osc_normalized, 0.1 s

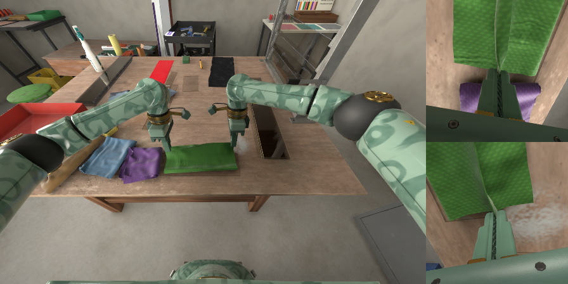R 547 -80 57, -20 -1 -98, 98 1 -20, 2. L 520 172 60, -18 0 -98, -98 0 18, 2. Base. Head 0 50. Camera 182 0 498, 64 0 -77, 0 -100 0

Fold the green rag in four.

[0.021, 0.002, -0.017, 0.002, 0.020, -0.002, 1.00, 0.013, 0.001, -0.020, 0.000, 0.008, -0.001, 1.00, 0.000, 0.000, 0.000, 0.000, 0.000]
